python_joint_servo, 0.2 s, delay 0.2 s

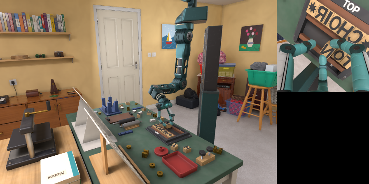R joints -53 -2 97 65 -85 98, 139 346 58, -31 31 -90, 64 -64 -43, 37, tips 0 -26 153, 23 13 152, -23 13 153. Torso joints 792. Base. Camera 52 1331 526, 27 -93 -26, -96 -27 -3
arm.servo_j([-0.919, -0.027, 1.696, 1.136, -1.492, 1.715])
arm.gripper.move(0.037)
arm.move_thumb(0.000, -0.026, 0.153)
arm.move_index(0.023, 0.013, 0.152)
arm.move_middle(-0.023, 0.013, 0.153)
torso.move(0.792)
base.move(0.000, 0.000, 0.000)

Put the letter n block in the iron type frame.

arm.servo_j([-0.911, -0.024, 1.643, 1.140, -1.477, 1.665])
arm.gripper.move(0.022)
arm.move_thumb(0.000, -0.025, 0.153)
arm.move_index(0.016, 0.009, 0.150)
arm.move_middle(-0.016, 0.009, 0.151)
